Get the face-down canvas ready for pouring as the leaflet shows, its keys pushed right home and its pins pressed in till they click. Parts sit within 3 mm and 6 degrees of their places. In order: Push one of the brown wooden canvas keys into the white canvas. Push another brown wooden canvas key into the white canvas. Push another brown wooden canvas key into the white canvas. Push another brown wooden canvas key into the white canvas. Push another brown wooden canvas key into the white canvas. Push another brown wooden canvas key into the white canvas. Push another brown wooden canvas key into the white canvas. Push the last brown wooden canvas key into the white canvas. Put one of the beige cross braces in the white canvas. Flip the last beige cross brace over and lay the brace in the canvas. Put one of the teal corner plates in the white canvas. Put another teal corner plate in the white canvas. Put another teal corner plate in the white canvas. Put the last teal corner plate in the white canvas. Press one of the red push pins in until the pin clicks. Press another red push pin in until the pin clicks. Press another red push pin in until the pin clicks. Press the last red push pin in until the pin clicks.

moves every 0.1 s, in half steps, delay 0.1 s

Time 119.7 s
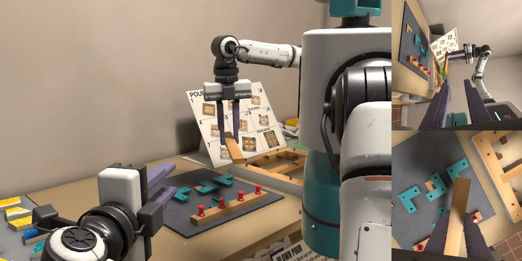C513 R529574530505600503599495509027e597517548 L493553401531500595499400500030e537578309

R565526572501474494500 L538488412e554506496
R566528573501474494500 L536488416
R565528574501474494500 L532488431
R564526573499474496500 L523492452
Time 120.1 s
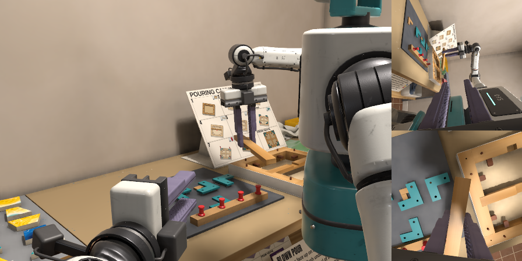C513 R543580546508600504595491528027e612518545 L500551383531500595499400500030e549578307

R565526572499474496500 L512496475
R565528572502476496500 L503498490
R565528572501476494500
R565526572499474496500
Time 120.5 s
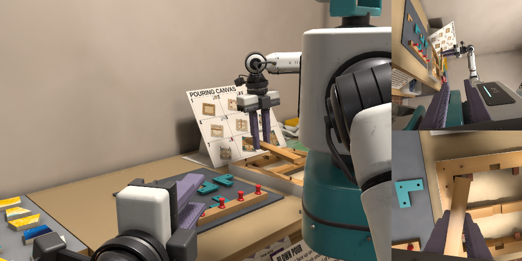C513 R557586562511599505588488546027e623517541 L502550380531500595499400500030e550577306

R565526572499474496500e531500485
R562526571501474494500e524502488
R555530564501478494500e514500492
R543536548499484496500
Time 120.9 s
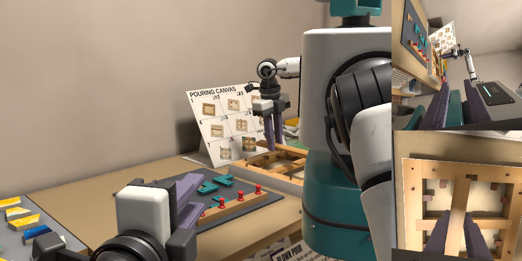C513 R570592577513599507578485561027e628516538 L502550380532500595499400500030e550577306

R529534531500490497500
R513524515502494499500
R502514503
R500506500
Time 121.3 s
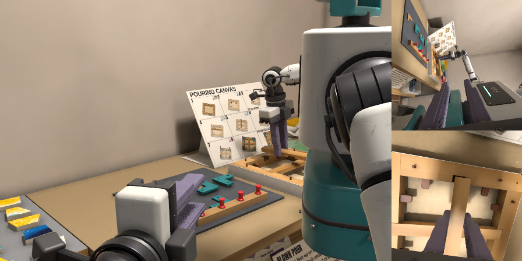C513 R574598581514599508574484565027e628516538 L502550380532500595499400500030e550577306

hold
hold
R499512498498500501500
R499524498
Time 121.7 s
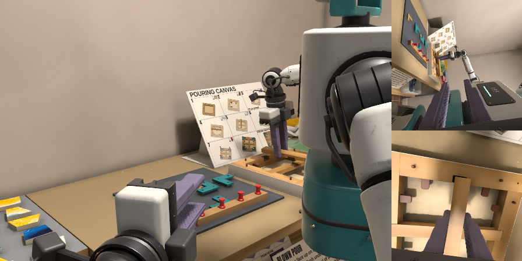C513 R574599581514599507574485565027e628516539 L502550380532500595499400500030e550577306

R500524500
R498514501
R497506502
R496502505501500502500
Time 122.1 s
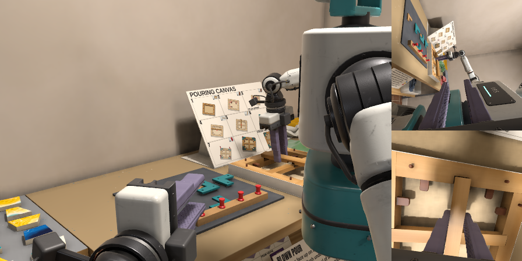C513 R574603581514599507574485565027e627516539 L502550380532500595499400500030e550577306

R498504504502500503500
R498504501505500507500
R496504498
R494502495
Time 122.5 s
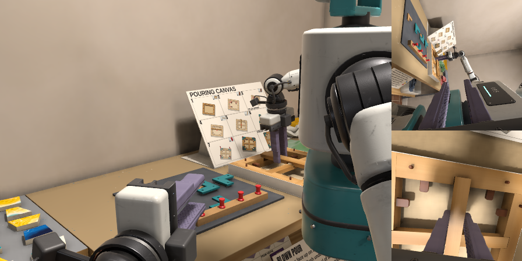C513 R573604581511599509575486565027e628516538 L502550380532500595499400500030e550577306

R495502496494500509500
R495504496485500518500
R500504500485500518500
R500506500491500511500
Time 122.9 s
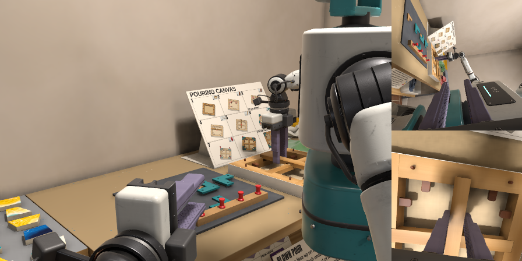C513 R573605581502600502575498566027e630516537 L502550380532500595499400500030e550577306

R503508500
R503510500
R503512500499500498500
R503514500
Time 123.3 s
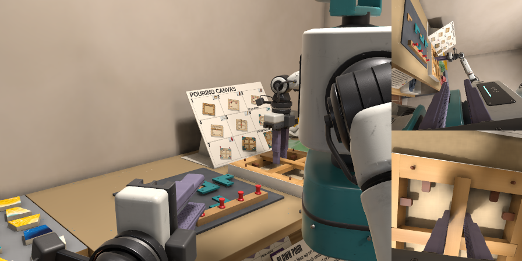C513 R573606581500600499575501566027e629516538 L502550380532500595499400500030e550577306

hold
R503504500
hold
L500500500
R503502500499500498515
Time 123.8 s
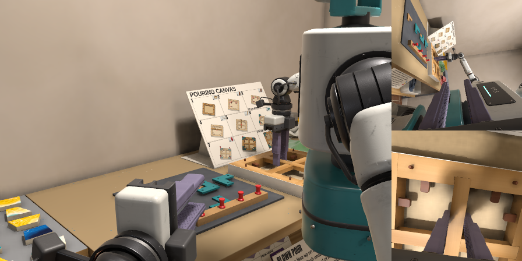C513 R573607581499600500575501566027e630516537 L502550380532500595499400500030e550577306

R503502500499500498511
hold
hold
R500498500
R500490500
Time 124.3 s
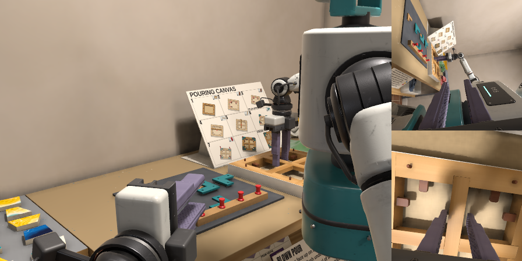C513 R574607581500600499575500566038e629516537 L502550380532500595499400500030e550577306

R499480498
R492464496e509508496
R486452490e508508494
R467458474500502500500
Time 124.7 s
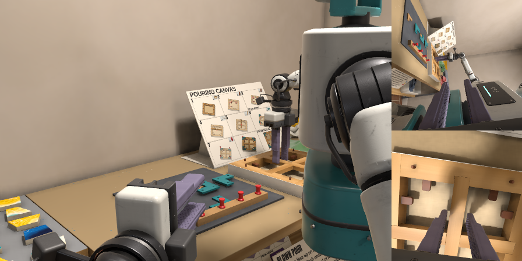C513 R572601580500600499575500566038e631517537 L502550380532500595499400500030e550577306

R446474458
R429488445
R421498440
R419500437
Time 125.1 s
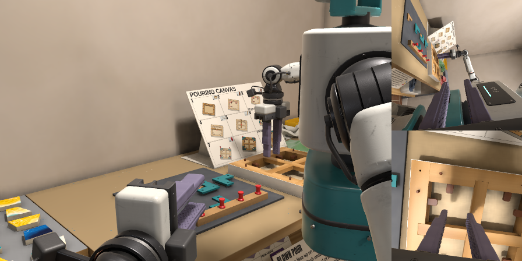C513 R560596571500600500576500565038e626517540 L502550380532500595499400500030e550577306

R418500436
R419500437500502500500
R417500438
R417500438
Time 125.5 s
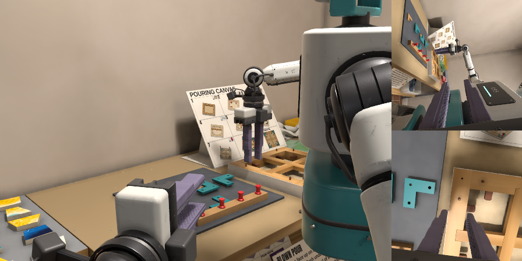C513 R542596557501600500577500564038e613518545 L502550380532500595499400500030e550577306

R420504439
R434514448
R451524461498502501500
R472526478
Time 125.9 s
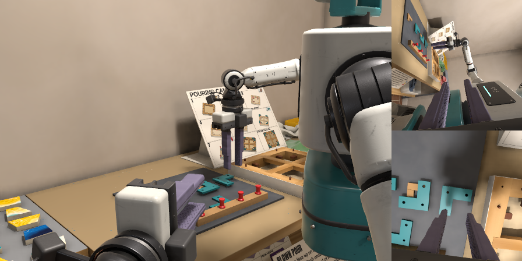C513 R527598545501600500577500564038e599521548 L502550380532500595499400500030e550577306

R489524491
R496514498
hold
hold
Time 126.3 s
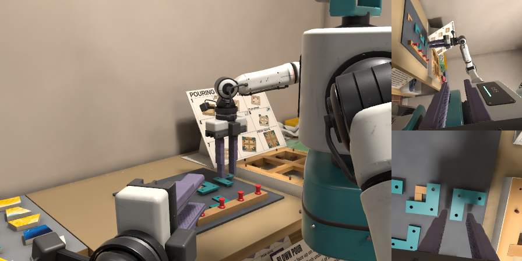C513 R524602543500600499577500564038e598521548 L502550380532500595499400500030e550577306

hold
R500508500
R500516500503498500500
R500524500
R500528500
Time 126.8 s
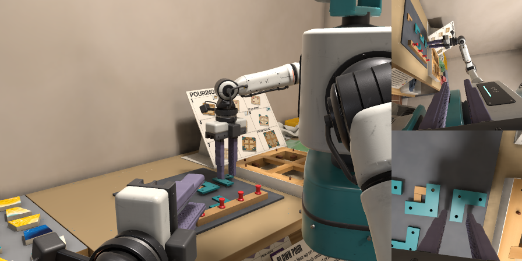C513 R524605543500600500577500564038e597522548 L502550380532500595499400500030e550577306

R501522502
R501514502
hold
hold
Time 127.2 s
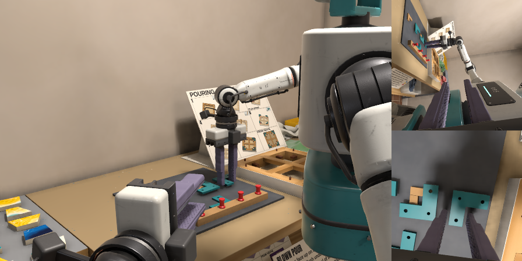C513 R524609543500600500577500564038e597523548 L502550380532500595499400500030e550577306

R500500500500500500462
hold
hold
hold
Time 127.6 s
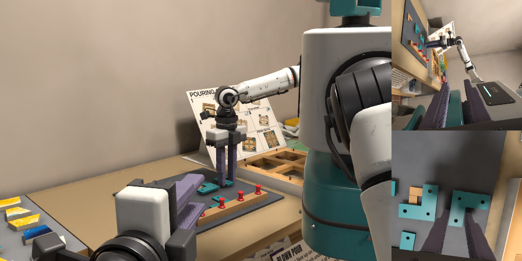C513 R524609543500600500577500564027e597523548 L502550380532500595499400500030e550577306

hold
hold
R500488500
R500474500
R502456506
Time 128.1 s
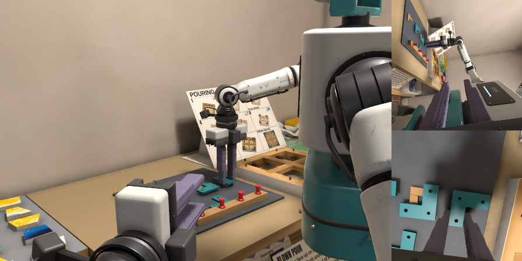C513 R524606543500600500577500564027e597522548 L502550380532500595499400500030e550577306

R509444513
R522454531
R537472552500498500500
R548488569
